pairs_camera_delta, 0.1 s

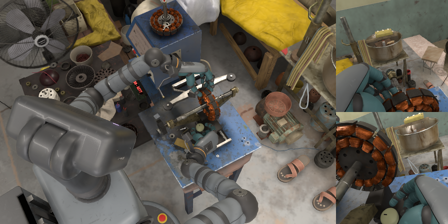R 124 59 1131, -22 -40 89, 95 -31 10, 24, tips 15 20 124, 15 74 126, 7 43 71, -9 39 62, -22 39 56. L 128 -74 1040, 40 74 55, -86 51 -6, 25, tips 15 -28 124, 21 -68 126, 4 -68 126, -12 -66 121, -27 -64 109. Camera 1747, -7 -49 -87

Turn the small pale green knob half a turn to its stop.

R: position x=+0 y=+1 z=-1 rotation rx=-2.5 ry=-7.0 rz=-13.4 grip=-8 thumb thumb_x=+1 thumb_y=+6 thumb_z=+0 index index_x=+0 index_y=-6 index_z=+0 middle middle_x=+0 middle_y=+0 middle_z=+4 ring ring_x=-1 ring_y=+1 ring_z=+5 little little_x=+1 little_y=+0 little_z=+3 | L: position x=+0 y=+0 z=+0 rotation rx=+0.0 ry=+0.1 rz=+0.1 grip=-15 thumb thumb_x=-1 thumb_y=-28 thumb_z=-11 index index_x=-1 index_y=+20 index_z=-6 middle middle_x=+0 middle_y=+11 middle_z=-4 ring ring_x=+1 ring_y=+4 ring_z=-1 little little_x=+0 little_y=+0 little_z=+0
